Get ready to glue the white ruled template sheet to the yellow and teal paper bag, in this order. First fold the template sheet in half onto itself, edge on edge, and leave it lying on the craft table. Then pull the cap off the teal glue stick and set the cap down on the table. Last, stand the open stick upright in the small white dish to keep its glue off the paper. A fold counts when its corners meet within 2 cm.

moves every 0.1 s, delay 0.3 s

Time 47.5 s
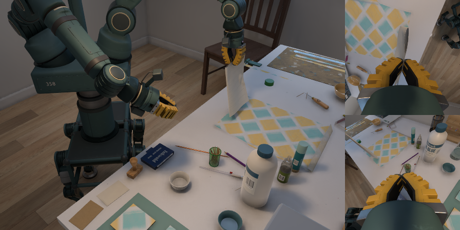C537 R498620422581558514517500401000e403548461 L558620500506600495420508560000e501514537

hold
hold
hold
hold
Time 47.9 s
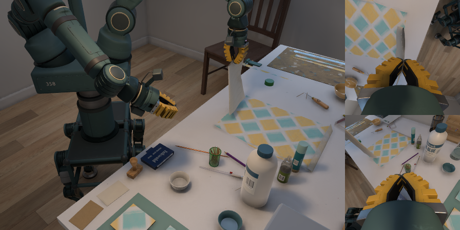C537 R498620422581558514517500401000e403548461 L558619500503600498420503560000e503516537

hold
hold
hold
L500500501
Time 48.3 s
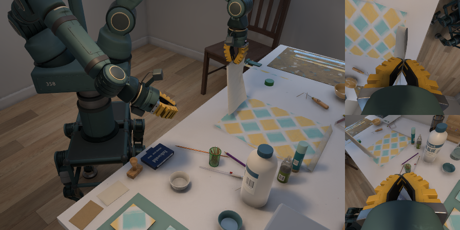C537 R498620422581558514517500401000e403548461 L558619500503600498420503560000e503516537

hold
hold
hold
hold
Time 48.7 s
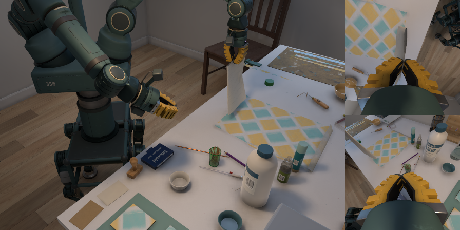C537 R498620422581558514517500401000e403548461 L558619500503600498420503560000e503516537

hold
hold
hold
hold
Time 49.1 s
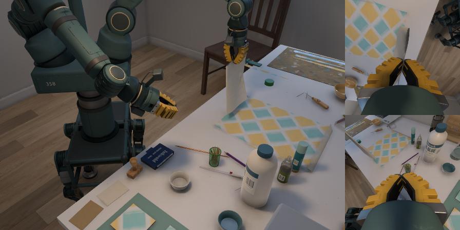C537 R498620422581558514517500401000e403548461 L558619500503600498420503560000e503516537

hold
hold
hold
hold
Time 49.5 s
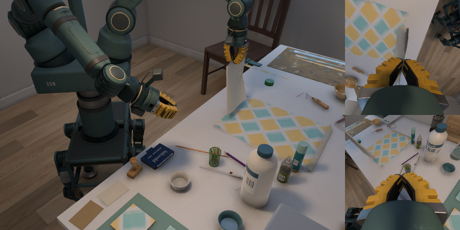C537 R498620422581558514517500401000e403548461 L558619500503600498420503560000e503516537

hold
hold
hold
hold
